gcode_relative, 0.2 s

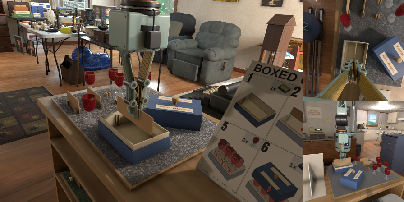R 838 -301 914, 0 0 -100, 100 -3 0, 1. Base. Camera 514 -716 1169, 62 68 -40, 76 -65 7

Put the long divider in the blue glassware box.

G91 G1 X0.0 Y1.0 Z-3.5 A0.0 B0.0 C0.0 S0.0
